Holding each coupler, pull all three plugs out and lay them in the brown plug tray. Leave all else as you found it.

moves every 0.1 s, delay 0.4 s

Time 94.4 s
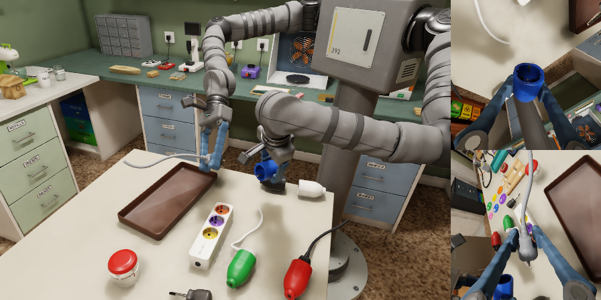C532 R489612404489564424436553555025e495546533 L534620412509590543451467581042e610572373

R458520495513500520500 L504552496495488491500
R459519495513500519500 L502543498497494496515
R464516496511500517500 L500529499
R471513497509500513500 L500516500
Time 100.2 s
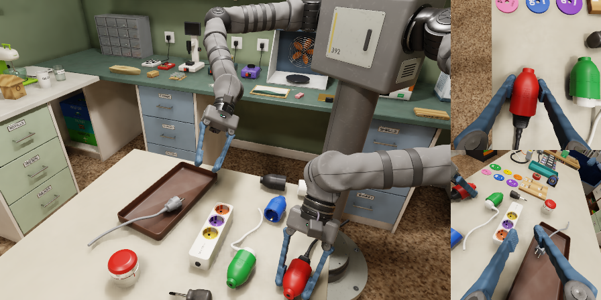C532 R489611406477555419409458497033e494538532 L537645341474587459415500553042e634567362

hold
R507497498499495503500 L500490500
R515494496499489507500e500493499 L500475500501500501500
R528488493499481512500e500488498 L499454500506499505500
R538484491499474516500e501482495 L498437502513499510500
R545481490499468520500 L495430510520502514500
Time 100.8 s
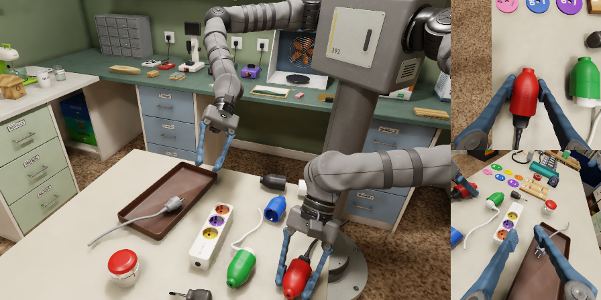C532 R489611406478555419409458497033e494537532 L537645341474587459415500553042e634567362

R549480490499465522500 L490429522525507517500
R551479490499464522500 L483439540526515515500
R551479490499463522500 L477452556524524512500
R552480489499463522500 L472465568522531510500
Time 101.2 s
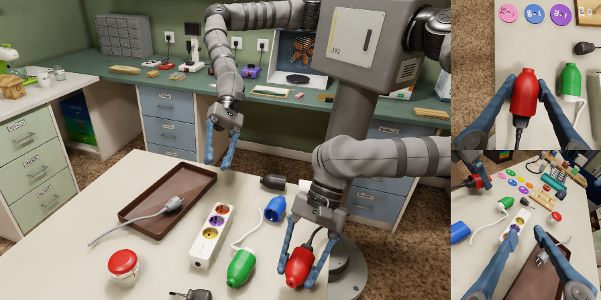C532 R497607403487552415417447480033e494535532 L536632341470588464415492552041e637562360

R551480490499463522500 L470473574519534508500
R551480490499464522500 L470477574518535507500
R548481491499465521500 L472479571516533506500
R540484493499470518500 L477483559513528505500
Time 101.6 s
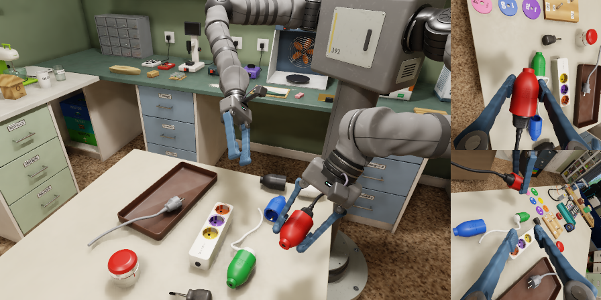C532 R512601400508550414444430454033e495527528 L532615353454589493426467559041e645557358

R531488495499477514500 L483486546510522504500
R520493497500485509500 L490492529507514503500
hold
L498498506
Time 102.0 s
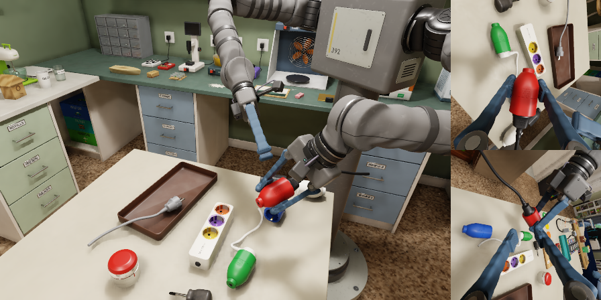C532 R527595397527553420482421441033e498518521 L523608375452584525452451573041e639558359

R501499500
hold
L500500500
R500500499
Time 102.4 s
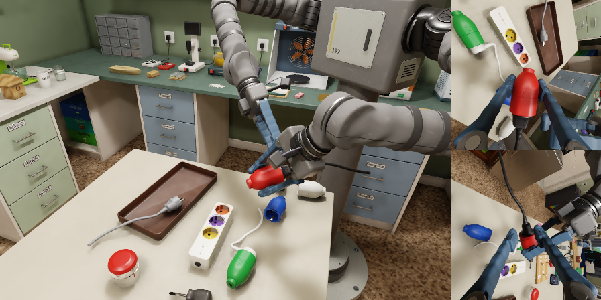C532 R534592396534556425500420440033e501513516 L520605384454580538465444575041e633559360

R503504493
R505509486
R510516478500501500500
R512521472
R511523470
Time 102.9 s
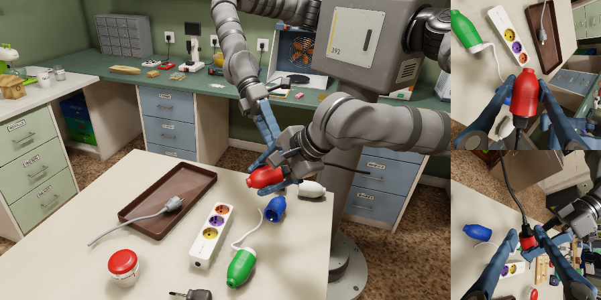C532 R534592396535556425500420440033e501513516 L520605384454580539466444575041e633560360

R508522470
R504519475
R500515480
R497510486
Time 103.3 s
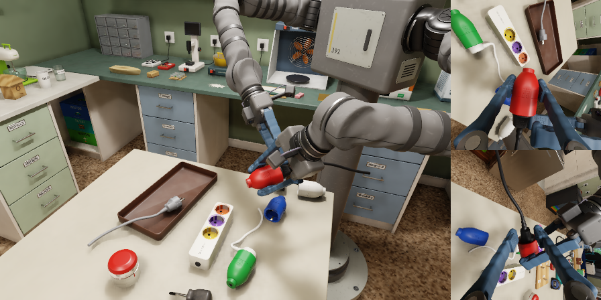C532 R536597389535557425500420440033e503517511 L520605384454580539466444575041e633560360

R496506492499500501466
R497503496
R496502498
hold
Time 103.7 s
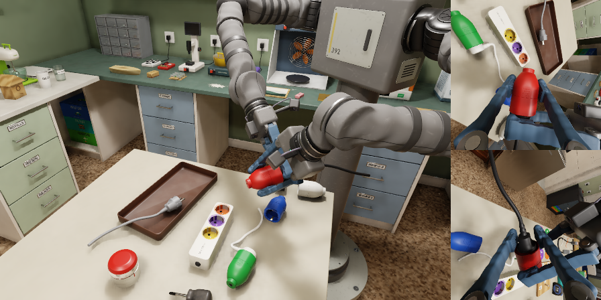C532 R538602382535557425500420440034e506523503 L520605384454580539466444575042e633560360

R496500499500500500500
hold
hold
hold
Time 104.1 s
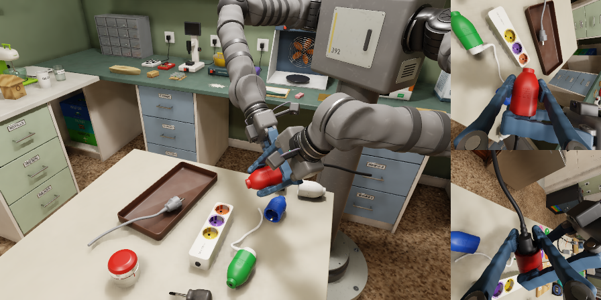C532 R537604380534556425500420440026e506525501 L520605384454580539466444575042e633560360

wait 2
R502499500 L500500501
R506498501 L499500501
R510497503 L497500500
R514497503 L496501500
R515497503 L495501499
R517497503 L494502498
R517497503
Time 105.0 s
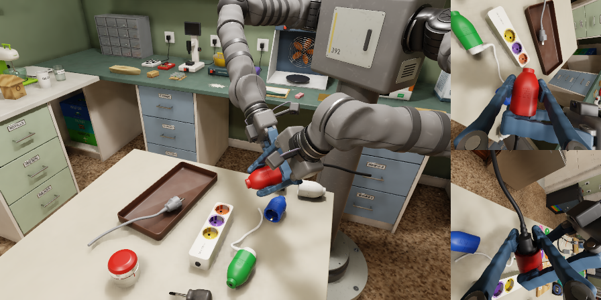C532 R537603381534557425500420440026e506524501 L520605384454580539466444575041e633560360

R518497503 L492502497
R519497503 L491502498
R519497503
R520497503 L490502498
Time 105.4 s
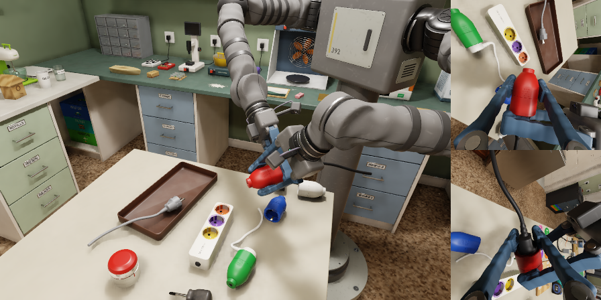C532 R538603381533557424500420440026e506524502 L520605384455580540465444575042e632559360

R515497503
R508498503 L496501499
R509497504 L497500498
R512497504 L496501498
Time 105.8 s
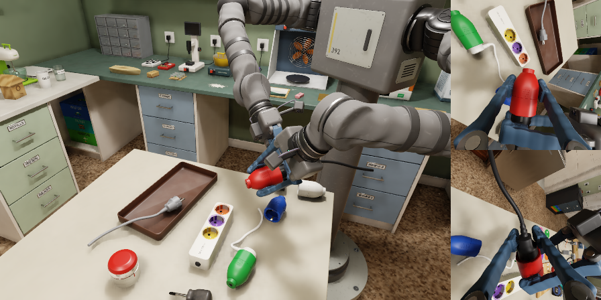C532 R542603382534556425500420440026e506523502 L519605384455580539466444575041e632559360

R513497504 L496501498
R510498503
hold
hold
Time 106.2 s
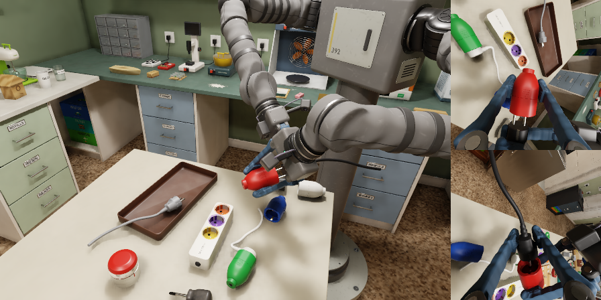C532 R545602383534556425500420440026e507521501 L517606383454580539466444575041e630560361

hold
hold
R492502503500504497500 L504503492497497499500
R482504507501510494500 L508507482493493497500
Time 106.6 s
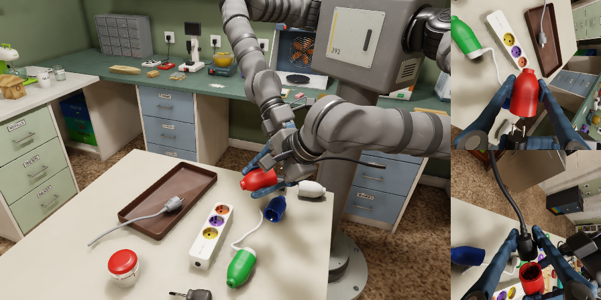C532 R548601383534556425500420440026e508520501 L516606383454580539466444575041e629560361

R466508513502518490500 L516514466487487495500
R453512517502525486500 L523520453482482493500
R441515521503531482500 L529525441478477492500
R435517524503535480500 L532527435476475492500
R431519526503537479500 L534528432474473491500
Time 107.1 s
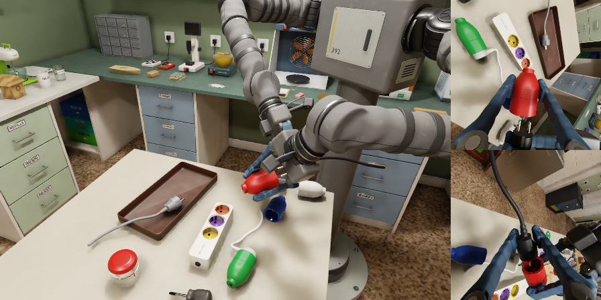C532 R545602384532556423494420440026e507520502 L517607380454582534462447576041e630560361

R430519527503538479500 L535529432474473491500
R429519527503538479500 L532537438474474491500
R429520528503538479500e490516529 L528546447476475492500
R430520528503538479500 L519555464480480493500
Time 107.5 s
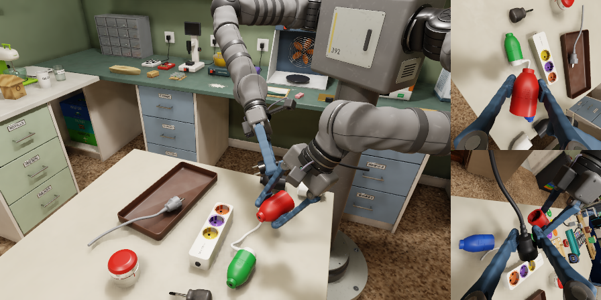C532 R528606391517553417462426445026e501526512 L525615363456590505441467574041e637557359

R430520528503538479500 L511559479485485495500
R430519528503538479500 L505553491
R430520529503538478500 L502544497495495498523
R430520529503537478500e499499506 L501528500
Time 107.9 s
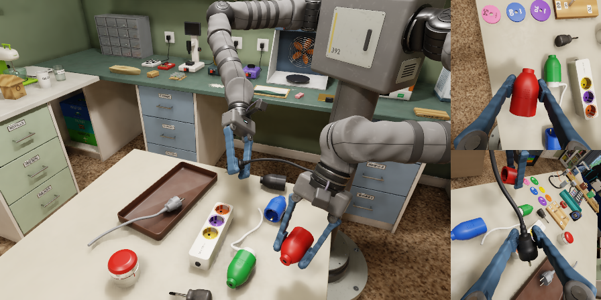C532 R507612399496555416428440465026e496532523 L535626345468590472421491561041e639557359

R431520529503537479500 L500516501
R433519529504536480500
R438517527504534481500
R448514522503529484500
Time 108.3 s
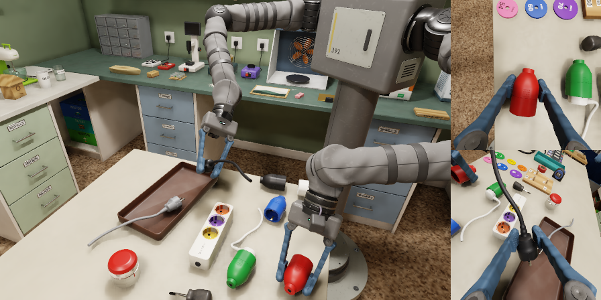C532 R486618408477560424409460496026e495536528 L537642341474588459415499553041e635564361

R461510517502522488500
R476506510501514493500
hold
hold
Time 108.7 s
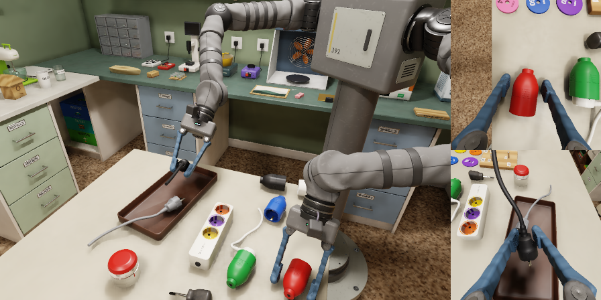C532 R466624416465569437407480530026e495534528 L537644341475588459415500552065e634566362

hold
hold
hold
R500509500 L502491502
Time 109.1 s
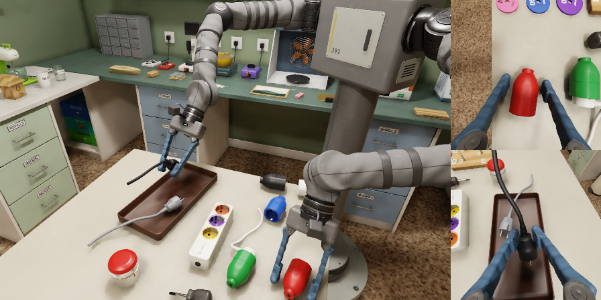C532 R458626420461573443411487544026e495533526 L537645341475588459415500552065e634566362

R500518500 L503480504
R500530500 L505464507
R500536500 L504453510
R500535500500500500500 L494451514e495474492
R500530500500500500518 L479458516e478472495
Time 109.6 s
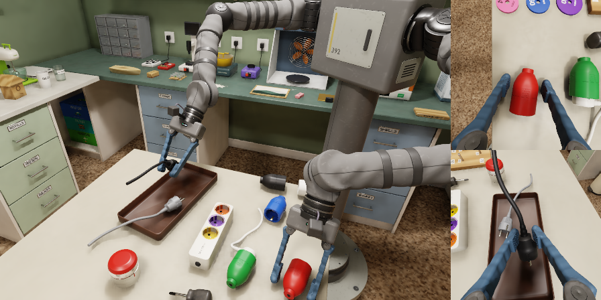C532 R458626420461573444411487544026e495533526 L537644341475588459415500552065e634566362

R500521501 L461475516e457473500
L448492514e442477507
L441503512500499500500e434481513
R500502500 L439508511e434487518
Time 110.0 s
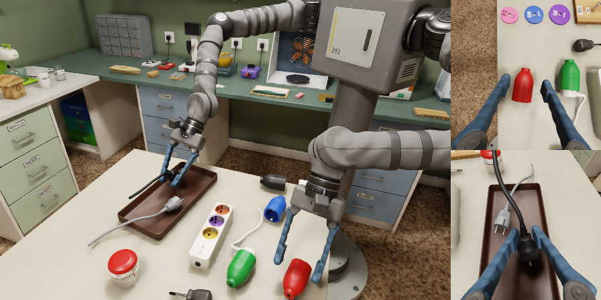C532 R458637420461573444411487544026e496541524 L537630344474587459415500553065e636561360

L447508509e444493519
L458507507500499500500e456496518
L474504504e473497512
hold
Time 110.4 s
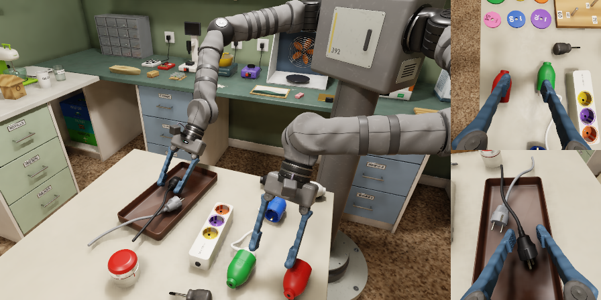C532 R458641420461573444411487544044e497545524 L522628349475588459415500552065e621553361

hold
hold
hold
R502490504 L498510498
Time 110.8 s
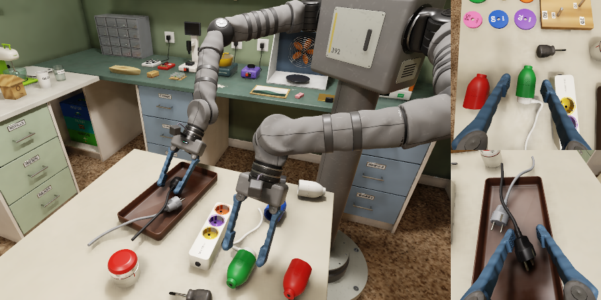C532 R458641420461573444411487544044e497545524 L510630351476588459414500551065e606551367

R505477507 L497519496500499500500
R510460512499501499500 L495531493
R516448514498501498494 L494537491499498500500
R527448510495504493500 L495536491
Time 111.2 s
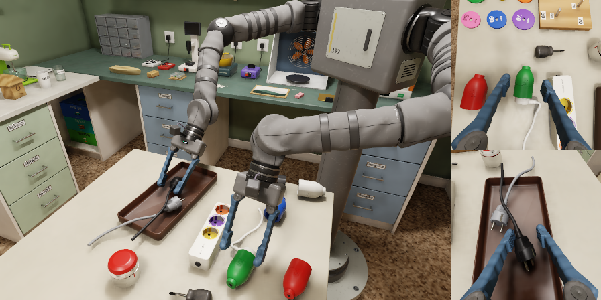C532 R458641420461573444411487544044e497545524 L509630351475588459414500551065e605551367

R538454503492507488500e494476525 L496530493
R546463495489509484500e496488519 L497520496
R550470490487510482500e497498515 L499512498500500501460e497503503
R550475488486511481500 L499506499500500501460
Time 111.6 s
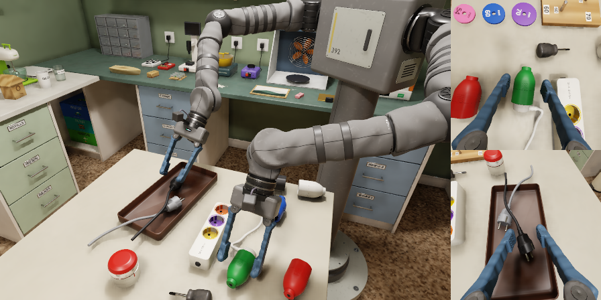C532 R461630423461573443412488545044e495539529 L507638349476588458413500550065e603555370

R551477487486511481500 L500503499500500501460
R550478487486511481500 L500503499500500500500
R550478487485511481500 L499503500500500500460
R549478487485511481500 L500503500500500500490
